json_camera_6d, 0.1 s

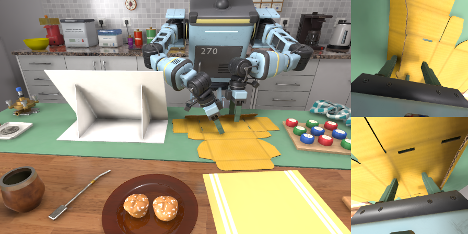R 182 40 875, 44 80 41, -5 -44 90, 64. L 255 -6 911, 0 92 39, 5 39 -92, 65. Base. Camera 442, 0 -90 -44
{"right": {"position": [0.182, 0.040, 0.875], "rotation": [-0.894, 0.421, 0.150, -0.055, -0.436, 0.898], "gripper": 0.064}, "left": {"position": [0.255, -0.006, 0.911], "rotation": [0.999, -0.018, 0.042, 0.046, 0.386, -0.921], "gripper": 0.065}, "base": [0.000, 0.000, 0.000]}

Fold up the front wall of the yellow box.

{"right": {"position": [0.182, 0.055, 0.888], "rotation": [-0.899, 0.413, 0.145, -0.055, -0.437, 0.898], "gripper": 0.064}, "left": {"position": [0.256, 0.019, 0.910], "rotation": [0.999, -0.020, 0.045, 0.050, 0.367, -0.929], "gripper": 0.064}, "base": [0.000, 0.000, 0.000]}
